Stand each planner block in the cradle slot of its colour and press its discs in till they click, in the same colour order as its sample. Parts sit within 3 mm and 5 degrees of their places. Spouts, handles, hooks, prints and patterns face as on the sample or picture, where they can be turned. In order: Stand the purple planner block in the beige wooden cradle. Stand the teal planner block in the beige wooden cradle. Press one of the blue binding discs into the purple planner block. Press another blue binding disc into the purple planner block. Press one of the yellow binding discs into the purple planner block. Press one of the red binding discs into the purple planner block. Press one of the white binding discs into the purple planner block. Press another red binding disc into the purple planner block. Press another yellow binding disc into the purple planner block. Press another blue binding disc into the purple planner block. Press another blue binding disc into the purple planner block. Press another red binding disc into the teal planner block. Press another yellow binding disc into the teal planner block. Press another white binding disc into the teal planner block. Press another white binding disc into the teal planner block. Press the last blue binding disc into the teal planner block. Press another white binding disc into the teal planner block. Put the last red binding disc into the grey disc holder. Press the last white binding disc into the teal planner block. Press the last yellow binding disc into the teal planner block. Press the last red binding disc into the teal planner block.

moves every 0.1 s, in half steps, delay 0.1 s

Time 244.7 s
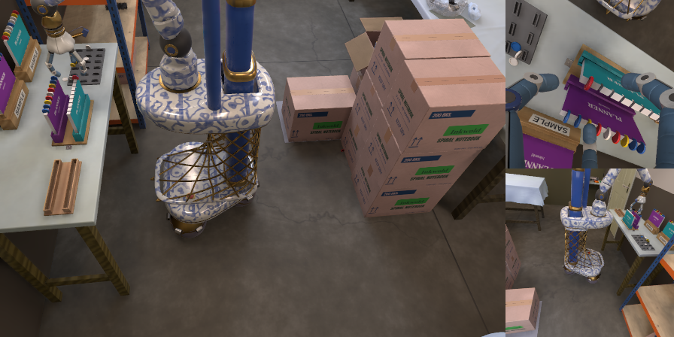C554 R350744531500600500513500401096t500444648i549528649m451528648e417636542

hold
hold
hold
R500504500t500510500i495497500m505497500
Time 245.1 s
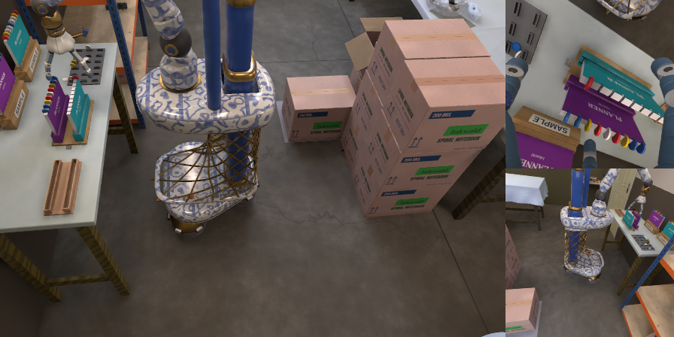C554 R350744531500600500513500401142t500419646i570540647m430541647e417636542

R500510500t500514500i490495500m510494500
R500512500t500512500i490494500m510494500
R500512500t500508500i491495500m509495500
Rt500505500i491495500m509494500
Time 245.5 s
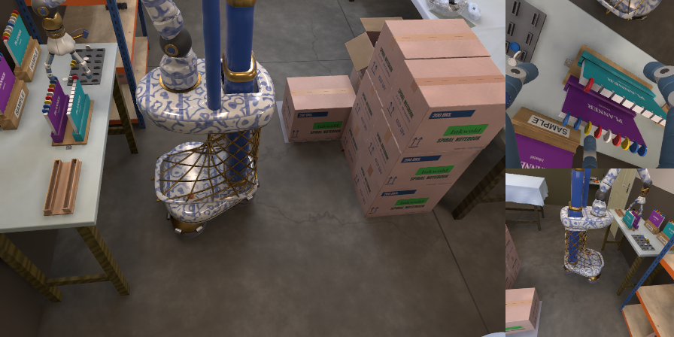C554 R350745531500600500513500401124t500431647i561536647m438536647e416636542

Rt500504500i491495500m509494500
Rt500505500i491495500m509495500
Rt500506500i491494500m510495500
Rt500507500i491494500m510495500
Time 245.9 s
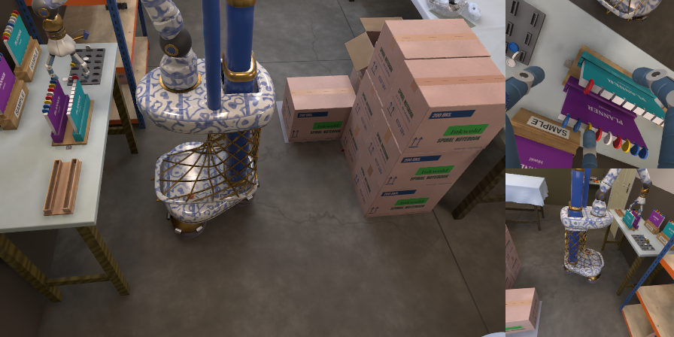C554 R350746531500600500513500401104t500437647i551530647m449529647e416637542

Rt500508500i490494500m510494500
Rt500508500i490494500m510494500
Rt500508500i490494500m510494500
Rt500508500i489494500m511494500
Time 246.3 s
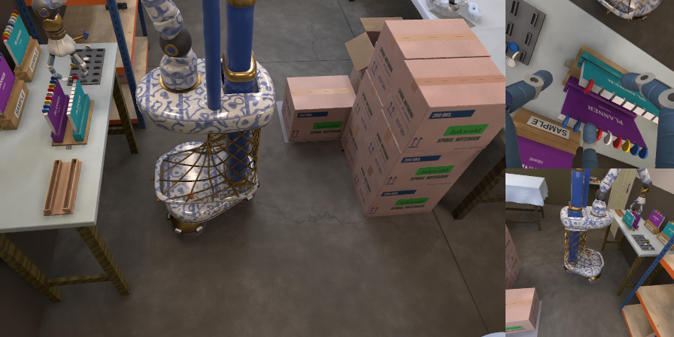C554 R350746531500600500513500401080t500447647i540523647m460523647e416637542

Rt500510500i489494500m511494500
Rt500512500i489494500m511493500
Rt500512500i489494500m511493500
Rt500512500i488494500m511493500
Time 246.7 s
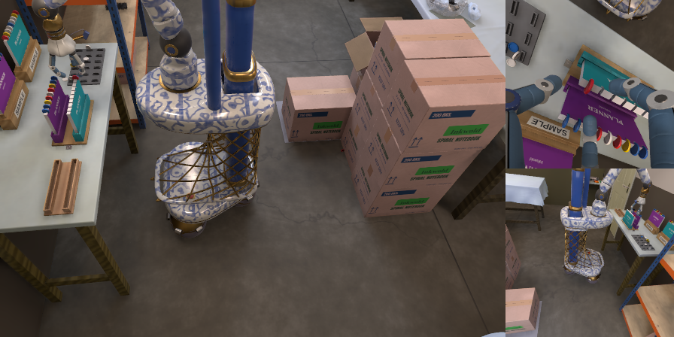C554 R350746531500600500513500401053t500459647i527516647m473516647e416637542

Rt500513500i494497500m506497500
Rt500513500i495497499m505497499
Rm502499499
Rt500507497i487492494m513493494
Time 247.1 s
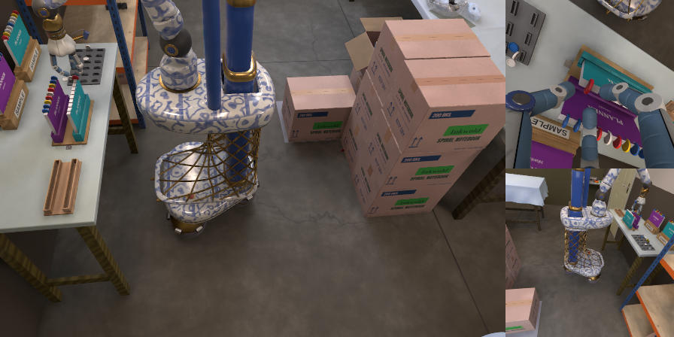C554 R350746531500600500513500401028t500475647i518511647m482510647e416637542

Rt500502500i499499500m501499500
Rt500505498i496497498m505497498
Rt500499501i505503502m495503502
Rt500502499i498499499m502499499
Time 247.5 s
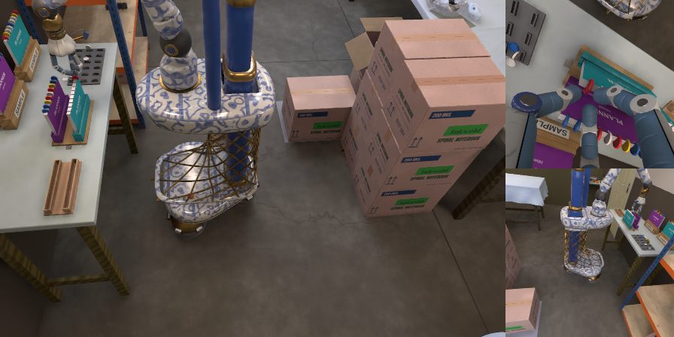C554 R350746531500600500513500401014t500482645i512507645m488507645e416637542

Rt500509496i489494494m511494494
Rt500500501i500500501m500500501
Rt500504499i495497498m505497498
Rt500495503i508505504m492505504
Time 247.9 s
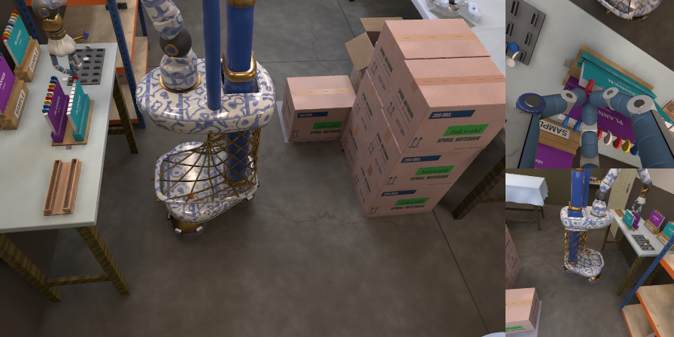C554 R350746531500600500513500401007t500485645i509505644m492505644e416637542

Rm493504503
R500506500
R500518500
R500528500
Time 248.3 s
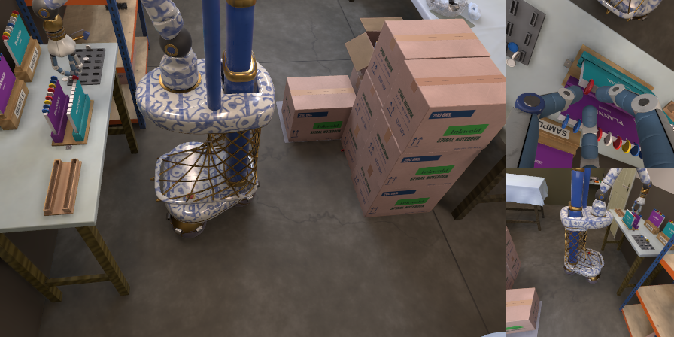C554 R350747531500600500513500401018t500482646i515508646m485508647e415637542

R502530501
R502522501
R500510500
hold
